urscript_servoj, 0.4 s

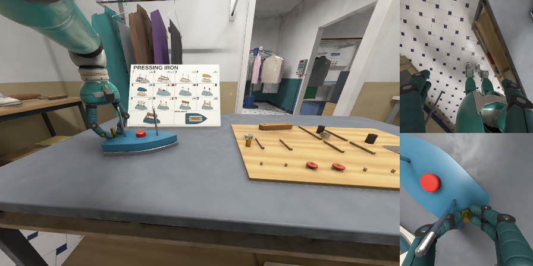R joints 106 -11 107 58 93 85 64, 612 -204 55, 0 -4 -100, 0 100 -4, 15, tips 0 -17 145, 12 15 146, -12 14 146. L joints 101 64 -44 119 -62 112 -4, 338 155 307, 0 0 -100, 0 -100 0, 126, tips 0 75 145, 12 -74 147, -12 -74 147. Torso joints 467. Base. Head -52 23. Camera 165 -73 212, 57 -72 -39, -78 -62 0
servoj([1.8421, -0.1987, 1.8624, 1.0123, 1.6157, 1.4883, 1.1173]) # right
rq_move(225) # right
set_thumb([0.000, -0.017, 0.145]) # right
set_index([0.012, 0.015, 0.146]) # right
set_middle([-0.012, 0.014, 0.146]) # right
servoj([1.7715, 1.1103, -0.7754, 2.0809, -1.0893, 1.9462, -0.0642]) # left
rq_move(0) # left
set_thumb([0.000, 0.075, 0.145]) # left
set_index([0.012, -0.074, 0.147]) # left
set_middle([-0.012, -0.074, 0.147]) # left
set_torso([0.467])
set_base([0.000, 0.000, 0.0000])
set_head([-0.9009, 0.4007])

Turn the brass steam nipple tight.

servoj([1.8314, -0.1976, 1.8376, 1.0020, 1.6304, 1.4975, 0.2508]) # right
rq_move(230) # right
set_thumb([0.000, -0.014, 0.145]) # right
set_index([0.012, 0.013, 0.146]) # right
set_middle([-0.012, 0.014, 0.147]) # right
set_base([0.000, 0.000, -0.0004])
set_head([-0.8988, 0.4000])
